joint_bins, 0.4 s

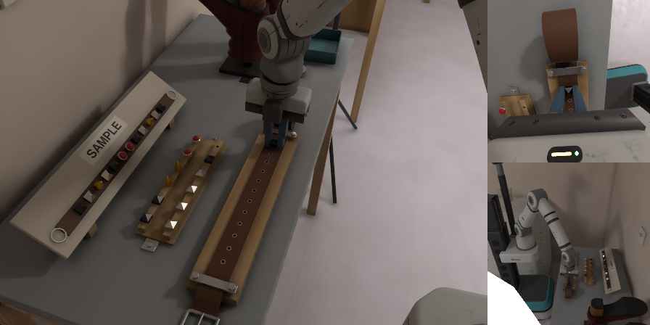R joints 48 35 105 0 39 48, 417 -390 36, 1 0 -100, -100 10 -1, 15. Torso joints 403. Camera 329 241 586, 17 -70 -70, -97 -24 1

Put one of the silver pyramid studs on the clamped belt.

128 127 129 128 128 128 62 128
